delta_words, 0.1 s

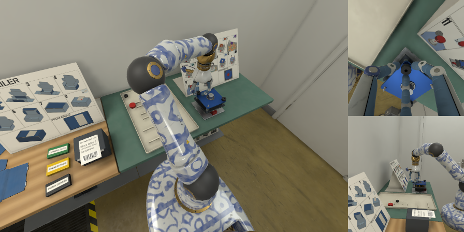R 131 510 545, 0 100 0, 80 0 60, 29, tips 0 -23 146, 19 11 147, -20 11 147. Base. Camera 612, 0 80 60, 100 0 0

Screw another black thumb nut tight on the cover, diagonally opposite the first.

R right 0 ccw 27 open 1t500500500i500500500m500500500
